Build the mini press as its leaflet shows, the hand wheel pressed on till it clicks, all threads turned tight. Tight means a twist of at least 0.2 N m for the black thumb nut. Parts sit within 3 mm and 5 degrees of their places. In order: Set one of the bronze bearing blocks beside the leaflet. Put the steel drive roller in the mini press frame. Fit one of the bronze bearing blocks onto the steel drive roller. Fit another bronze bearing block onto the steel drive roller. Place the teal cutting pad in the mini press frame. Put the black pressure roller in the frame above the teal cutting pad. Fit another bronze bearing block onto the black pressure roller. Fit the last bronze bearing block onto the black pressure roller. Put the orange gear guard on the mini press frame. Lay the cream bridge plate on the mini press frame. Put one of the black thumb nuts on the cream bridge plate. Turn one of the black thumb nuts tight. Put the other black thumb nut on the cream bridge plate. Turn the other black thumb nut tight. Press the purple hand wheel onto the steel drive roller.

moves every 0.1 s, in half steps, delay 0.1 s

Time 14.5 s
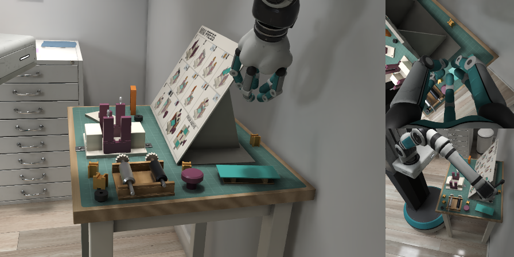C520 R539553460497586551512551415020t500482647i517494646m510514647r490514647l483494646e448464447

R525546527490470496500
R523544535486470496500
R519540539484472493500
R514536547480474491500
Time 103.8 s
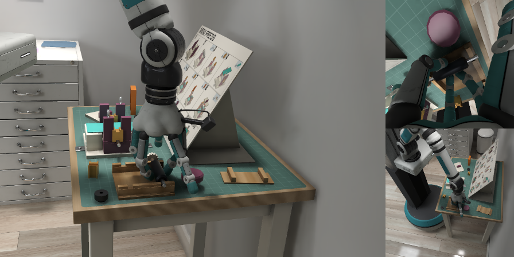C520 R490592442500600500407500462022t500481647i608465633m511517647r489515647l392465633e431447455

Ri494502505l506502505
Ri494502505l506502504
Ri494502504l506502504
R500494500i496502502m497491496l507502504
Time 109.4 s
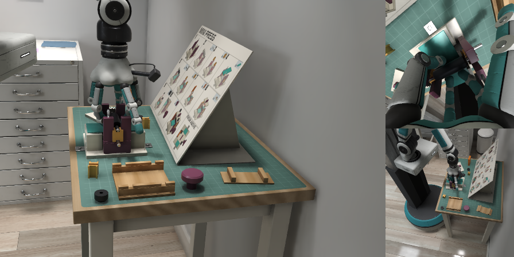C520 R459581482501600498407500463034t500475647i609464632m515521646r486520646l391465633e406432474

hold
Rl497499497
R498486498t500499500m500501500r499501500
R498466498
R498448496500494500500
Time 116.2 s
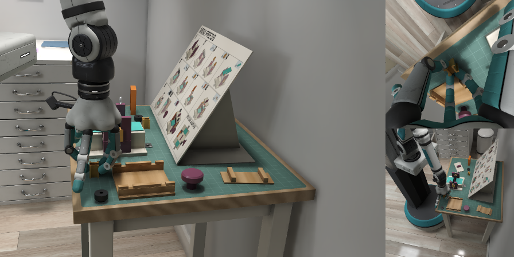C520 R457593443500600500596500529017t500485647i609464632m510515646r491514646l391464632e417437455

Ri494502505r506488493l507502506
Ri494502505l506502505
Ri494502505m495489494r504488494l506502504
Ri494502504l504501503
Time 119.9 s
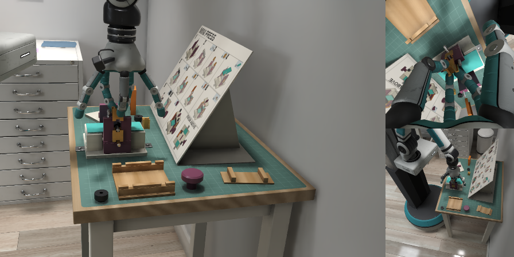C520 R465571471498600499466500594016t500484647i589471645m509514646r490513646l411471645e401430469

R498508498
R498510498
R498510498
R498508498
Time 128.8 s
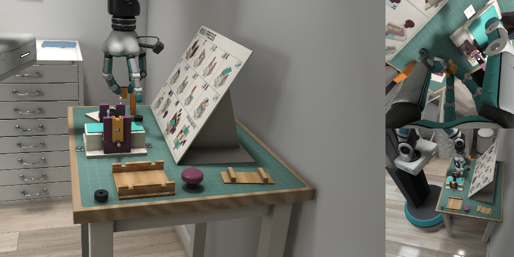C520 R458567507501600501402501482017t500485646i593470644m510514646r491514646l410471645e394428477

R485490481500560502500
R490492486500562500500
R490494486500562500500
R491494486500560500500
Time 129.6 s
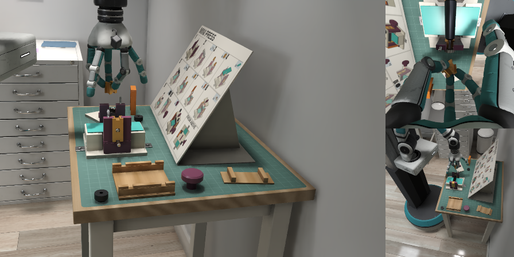C520 R453564500500600500425500566017t500485646i589471645m509514646r491514646l410471645e388427474

R494496488500560500500m497488494r504488494
R494496490500560500500
R494496492500560500500
R494496492500560500500
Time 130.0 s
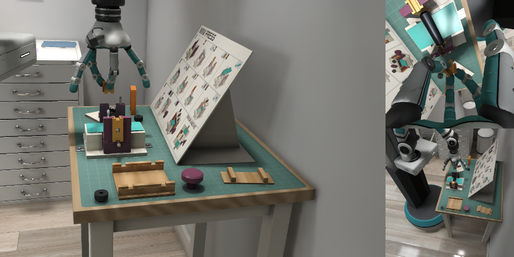C520 R452563498500600500463500593017t500485646i589471645m510514646r491514646l410471645e387426473

R496496490500562500500
R496496490500562500500
R496496492500560500500
R496498492500560500500
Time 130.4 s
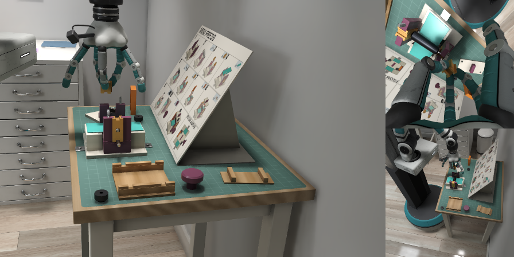C520 R451563497500600500509500600017t500485646i589471645m510514646r491514646l410471645e385426472

R498498492500560500500
R498498492500560500500
R498496492500560500500r503488494
R496496492500560500500
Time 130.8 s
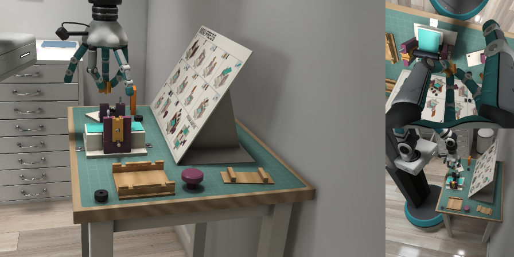C520 R451563495500600500552500586017t500485646i589471645m510514646r491514646l410471645e385426472

R498498492500560500500
R498498494500560500500
R500498494502562500500
R500498492502562500500
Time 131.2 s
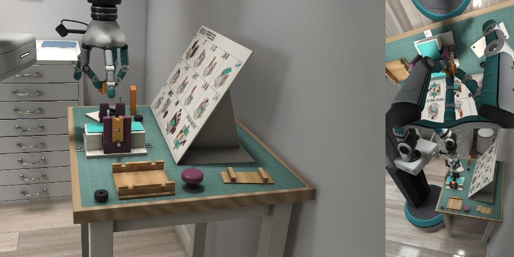C520 R451562494500600500584500554017t500485646i589471645m510514646r491514646l410471645e384426471

R500498492500560500500
R500498494500560500500
R500498496500560500500
R500498494500560500500
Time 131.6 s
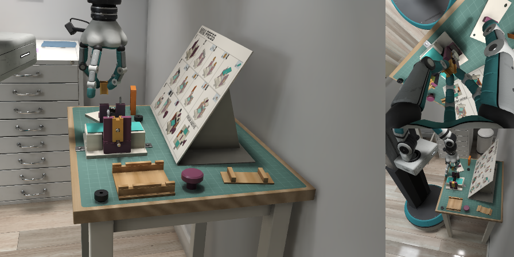C520 R451562493500600500599500511017t500485646i589471645m510514646r490514646l410471645e384426471

R502498494500560500500m497488494r502487494
R504498494500560500500
R504498496500560500500
R502500496500560500500
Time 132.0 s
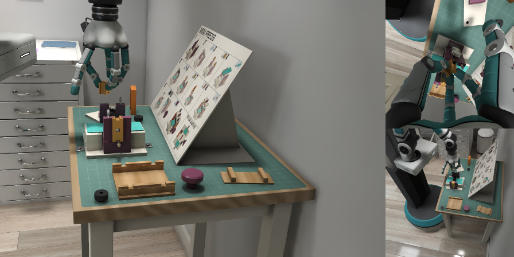C520 R452562493500600500594500466017t500484646i589471645m510514646r490514646l410471645e385426471

R504500496500560500500
R506498496500560500500
R508498498500558498500
R508498498500558498500
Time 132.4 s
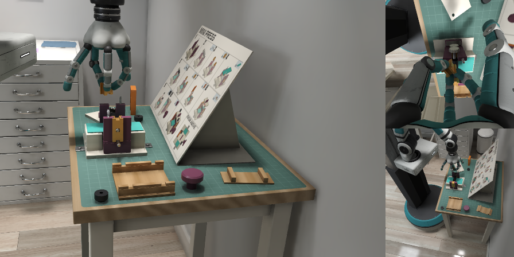C520 R453562492500600500569500428017t500484646i589471645m510514645r490514646l410471645e386426472

R510502498500556500500
R512504500502554500500
R510512500502540500500
R504522500500518500500
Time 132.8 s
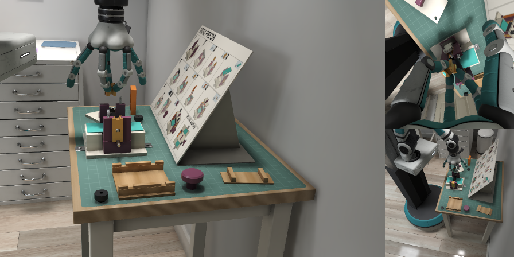C520 R456563493500600500535500406017t500484646i589471645m510514645r490513646l410471645e390427473

R500522498
R498510498
hold
hold
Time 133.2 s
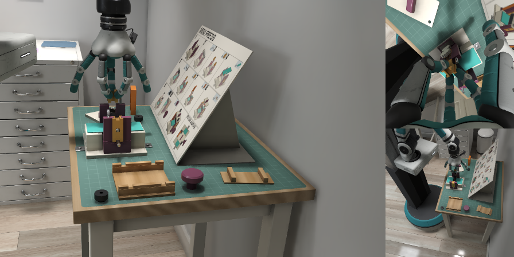C520 R456567493500600500531500405017t500484646i589471645m510514645r490513646l410471645e392427473

Rm498488494
R498500498
R498504498502500502500
R500508498
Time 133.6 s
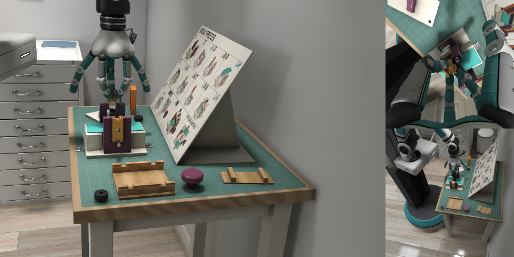C520 R456568493499600500531501405017t500484646i589471645m510514645r490513646l410471645e393428474

R500508496
R500508498
R498508498
R498508498
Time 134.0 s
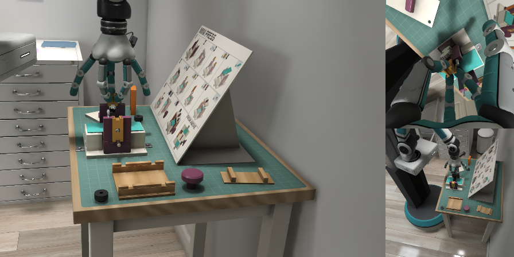C520 R456570493499600501531501405017t500484646i589471645m510514645r490513646l410471645e395428474

R498510498
R498510498
R498508498
R498508498
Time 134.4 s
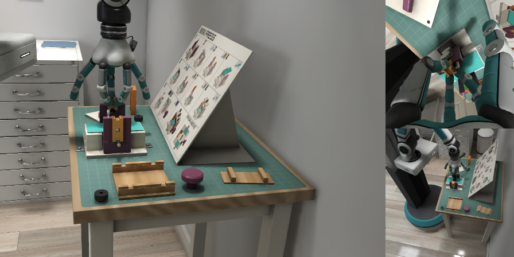C520 R456572493499600501531501405017t500484646i589471645m510513645r490513646l410471645e397429475

R498508498
R498510498
R498510498t500516491m499488495r502488494
R498508498
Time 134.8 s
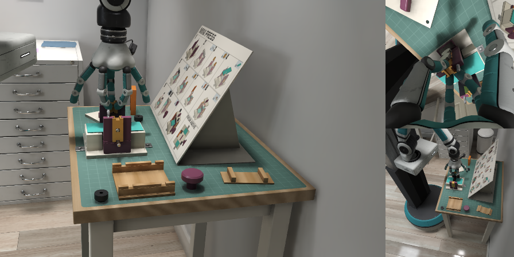C520 R456575493499600501531501405017t500484646i589471645m510513645r490513646l410471645e400430475

R498508498
R498506498
R498498498
hold
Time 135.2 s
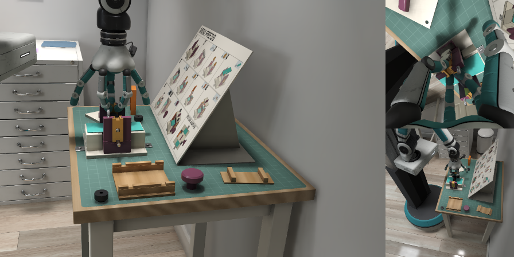C520 R456575493499600501531501405017t500484646i589471645m510513646r490513646l410471645e400430476

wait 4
Rt500513493m498491496r502491496
Rt500505498m499496499r501496499
Rt500499500m501500500r499500500
Rm501500500r499500500
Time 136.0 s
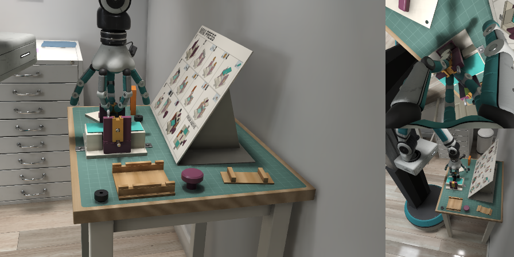C520 R456575493499600501531501405018t500484647i589471645m510514646r490514646l410471645e400430476

Rm501500499r499500499
Rt500499499m501501499r499500499
Rt500497500m502502500r498502500
Rt500497500m502502500r498502500
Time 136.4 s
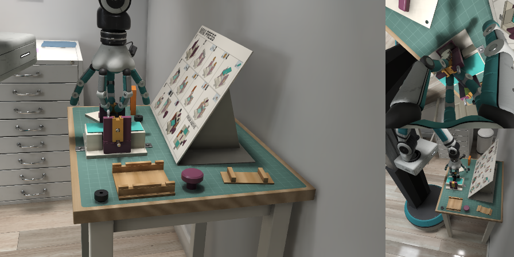C520 R456575493499600501531501405021t500482646i589471645m511515646r489515646l410471645e400430476

Rt500497500
Rt500497500i503499499l497499499
Ri513496492l488496493
Rt500499500i517495489l487496492
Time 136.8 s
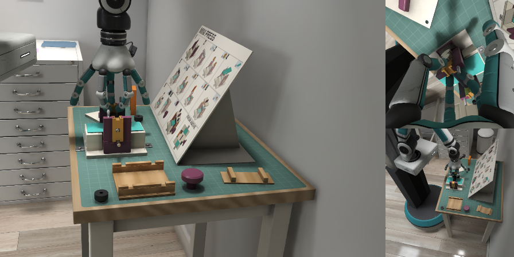C520 R456575493499600501531501405027t500478646i591470645m513517646r488517646l409470644e400430476

Ri516495489l487496492
Ri512496491l489496492
Ri508497494m500501501r500501501l491497493
R498496498t500498500m501502501r498502501l493498494
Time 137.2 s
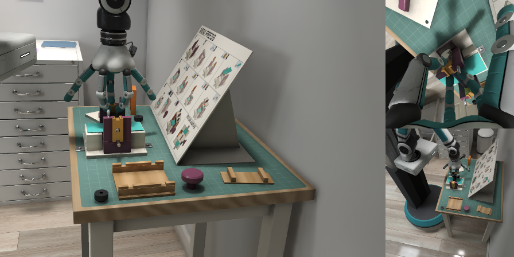C520 R456575493499600501531501405027t500478646i609465633m513517646r487517646l394465635e400430476

R498480498t500495500i502499498m503505500r496505500
R498458498t500491500i501500499m505507500r495507500l497499497
R500436502502498498500t500490500m507509500r494509500
R500422510502496494500t500489500i503499497m507510500r493510500
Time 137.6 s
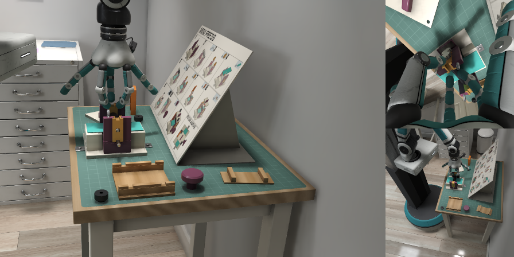C520 R456569493499600501531501405040t500471646i611464631m516522646r484522646l388464630e393428473

R501420528505494482500t500490500i503499497m507510500r493510500
R502426544509492470500t500493500r495507500
R502440554515492463500
R504454562517492463500
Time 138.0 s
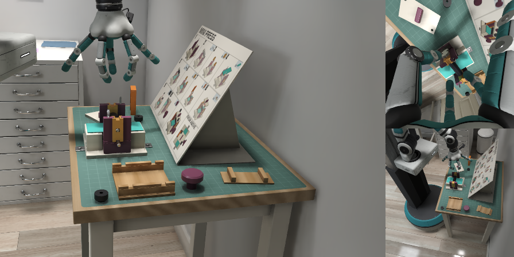C520 R457553500515599507536501407064t500460646i612464630m523532646r477532646l387463629e373425467

R507468576515490473500
R513478591513490482500
R517492599510488492500
R517502599506488500500
